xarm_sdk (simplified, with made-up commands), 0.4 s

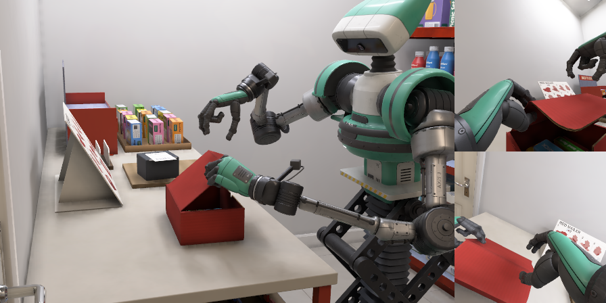R 474 -77 1121, 28 24 -93, 96 0 29, 50, tips 15 14 124, 24 79 125, 6 79 126, -10 40 66, -22 39 59. L 524 77 1041, 36 -84 -40, -64 8 -76, 1, tips 13 -32 123, 25 -48 124, 6 -48 124, -10 -43 56, -22 -42 51. Base. Camera 818 1285 1379, -26 -94 -22, -97 26 1
right.set_servo_cartesian([474.2, -77.2, 1120.7, 162.9, -13.4, 94.1])
right.set_gripper_position(444)
right.move_thumb(14.8, 14.0, 124.2)
right.move_index(24.3, 79.3, 125.3)
right.move_middle(6.2, 79.0, 125.5)
right.move_ring(-9.7, 40.4, 65.7)
right.move_little(-21.7, 39.4, 59.3)
left.set_servo_cartesian([524.0, 76.7, 1041.4, -117.5, -30.8, -141.7])
left.set_gripper_position(8)
left.move_thumb(13.1, -32.4, 123.1)
left.move_index(24.8, -48.5, 124.2)
left.move_middle(6.0, -48.0, 124.3)
left.move_ring(-10.2, -42.8, 56.3)
left.move_little(-22.0, -41.7, 51.2)
base.move(0.0, 0.0, 0.0)

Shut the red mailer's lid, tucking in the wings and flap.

right.set_servo_cartesian([472.1, -69.5, 1121.9, 164.4, -11.5, 93.3])
right.set_gripper_position(447)
right.move_thumb(14.5, 13.9, 124.2)
right.move_index(24.3, 79.5, 125.0)
right.move_middle(6.2, 79.3, 125.1)
right.move_ring(-9.7, 40.4, 65.5)
right.move_little(-21.5, 39.4, 59.1)
left.set_servo_cartesian([524.1, 76.2, 1041.4, -117.5, -30.5, -141.8])
left.set_gripper_position(0)
left.move_thumb(9.3, -60.7, 110.9)
left.move_index(20.3, -37.7, 118.2)
left.move_middle(4.7, -34.6, 115.5)
left.move_ring(-10.5, -42.2, 55.8)
left.move_little(-21.6, -41.7, 51.2)
base.move(-0.2, 0.0, 0.0)
